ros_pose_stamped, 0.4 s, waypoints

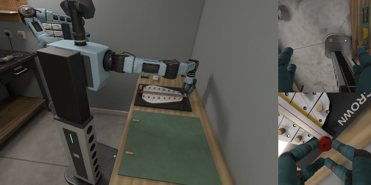R 432 -628 83, -5 -7 -100, 80 -60 0, 20, tips 18 -18 130, 19 19 131, -19 5 127, -19 -6 127. L 342 227 293, 0 0 -100, 0 -100 0, 112, tips 19 66 131, 19 -66 131, -19 -66 131, -19 66 131. Base. Camera -622 -590 678, 80 27 -54, 35 -93 5
right_pose: {position: {x: 0.4319, y: -0.6276, z: 0.0835}, orientation: {x: 0.894, y: 0.446, z: -0.039, w: 0.020}}
right_gripper: {position: 0.0199}
right_thumb: {thumb_x: 0.0185, thumb_y: -0.0175, thumb_z: 0.1304}
right_index: {index_x: 0.0186, index_y: 0.0186, index_z: 0.1310}
right_middle: {middle_x: -0.0186, middle_y: 0.0053, middle_z: 0.1272}
right_ring: {ring_x: -0.0186, ring_y: -0.0061, ring_z: 0.1271}
left_pose: {position: {x: 0.3423, y: 0.2273, z: 0.2930}, orientation: {x: -1.000, y: -0.001, z: 0.001, w: 0.000}}
left_gripper: {position: 0.1117}
left_thumb: {thumb_x: 0.0186, thumb_y: 0.0661, thumb_z: 0.1310}
left_index: {index_x: 0.0186, index_y: -0.0661, index_z: 0.1310}
left_middle: {middle_x: -0.0186, middle_y: -0.0661, middle_z: 0.1310}
left_ring: {ring_x: -0.0186, ring_y: 0.0662, ring_z: 0.1310}
base: {forward: 0.0000, left: 0.0000, turn_left: 0.000}

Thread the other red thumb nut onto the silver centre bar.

right_pose: {position: {x: 0.4301, y: -0.6303, z: 0.0747}, orientation: {x: 0.894, y: 0.446, z: -0.032, w: 0.026}}
right_gripper: {position: 0.0055}
right_thumb: {thumb_x: 0.0184, thumb_y: -0.0034, thumb_z: 0.1254}
right_index: {index_x: 0.0186, index_y: -0.0047, index_z: 0.1216}
right_middle: {middle_x: -0.0186, middle_y: -0.0052, middle_z: 0.1219}
right_ring: {ring_x: -0.0186, ring_y: 0.0043, ring_z: 0.1227}
left_pose: {position: {x: 0.3424, y: 0.2272, z: 0.2929}, orientation: {x: -1.000, y: -0.001, z: 0.000, w: 0.000}}
base: {forward: 0.0000, left: -0.0001, turn_left: 0.000}
